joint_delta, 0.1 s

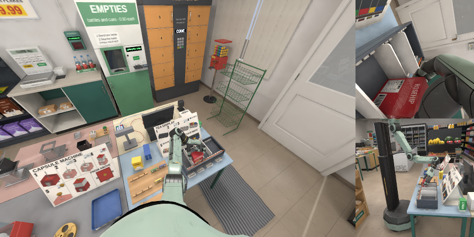R joints 21 28 63 -49 -97 46, 513 -340 135, -56 -7 -83, 12 -99 0, 97, tips 20 -2 149, 31 114 150, 8 114 150, -13 51 69. Torso joints 746. Base. Head -21 43. Camera 108 -29 975, 68 -26 -68, -35 -94 0

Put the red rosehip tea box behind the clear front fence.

R500499520498488486510t500495500i500505500m500505500r500499507
